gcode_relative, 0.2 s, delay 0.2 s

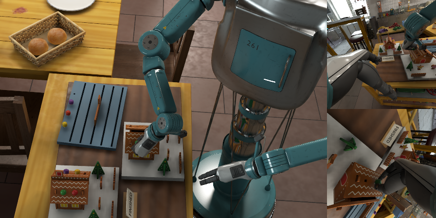R 453 -281 130, -46 -61 -65, 85 -9 -52, 5, tips 15 33 124, 15 61 125, 7 44 63. L 499 45 242, -30 -40 -87, -79 61 -1, 96, tips 15 12 123, 21 -106 124, 4 -106 125. Base. Camera 1497 279 1624, -61 -28 -74, -49 87 8

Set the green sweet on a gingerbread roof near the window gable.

T1 G91 G1 X-0.5 Y0.0 Z-0.9 A0.0 B0.0 C0.0 S0.0
